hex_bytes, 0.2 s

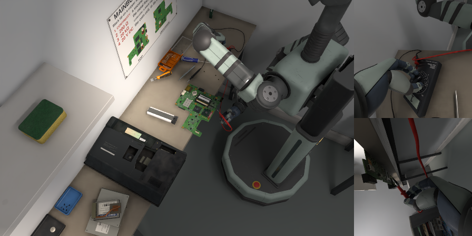R 183 1266 693, -30 -64 -70, -72 64 -27, 5, tips 13 29 104, 20 46 105, 6 46 105, -8 36 47. L 171 1183 1063, 1 100 0, -83 0 -56, 21, tips 13 -23 104, 20 -55 105, 5 -58 105, -8 -34 52. Base. Camera 1971, -3 87 49, 100 4 0

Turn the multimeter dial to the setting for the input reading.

800800800800800800FFF8008008008008008008008008008008008008027FE7EC80080080099880282C7FF7FF7E77FD8047F08048017FF810800800800
